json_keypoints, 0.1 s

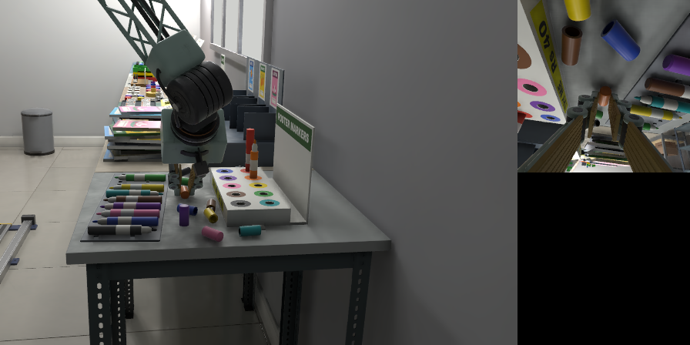R 875 -234 30, -4 70 -71, -100 -6 0, 19. Base. Camera 823 -1379 388, 18 94 -27, 98 -18 4
{"arm": {"points": [880.4, -318.9, 115.0, 894.9, -233.3, 30.0, 856.1, -235.5, 30.0]}, "base": [0.0, 0.0, 0.000]}

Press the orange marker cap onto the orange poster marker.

{"arm": {"points": [880.2, -319.0, 115.2, 885.5, -233.9, 30.2, 865.5, -235.0, 30.2]}, "base": [0.0, -0.1, 0.000]}
